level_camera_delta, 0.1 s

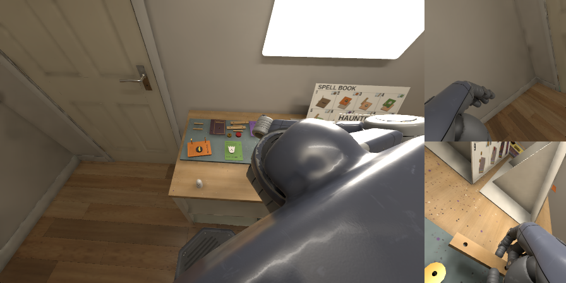R 304 595 378, 0 100 0, 100 0 -5, 7, tips 18 32 106, 18 64 107, 6 44 63, -10 41 57, -21 41 52. L -479 328 -125, -14 93 34, 91 25 -32, 96, tips 15 12 123, 21 -106 124, 4 -106 125, -13 -107 122, -28 -104 102. Base. Head -41 52. Camera 628, 0 79 62, 100 0 0

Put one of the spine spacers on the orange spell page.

R500474500500500500493t500503499i501496499m500500499r499500500l500500500 L500500500500500500500 B500500500 E500500
